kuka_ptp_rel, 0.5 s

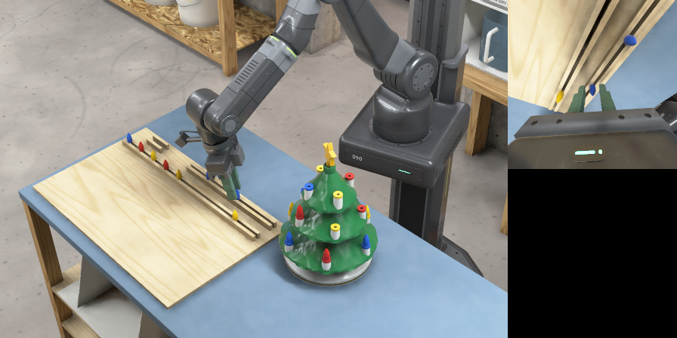R joints 23 45 78 10 65 -135, 517 -229 50, -6 19 -98, -96 -29 0, 26. Torso joints 479. Base. Camera 1756 582 1298, -67 -41 -63, -49 87 -4

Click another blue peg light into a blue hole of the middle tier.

PTP_REL {A1 -0.09, A2 0.74, A3 0.32, A4 0.14, A5 -0.94, A6 -0.15}
GRIP(0.0)
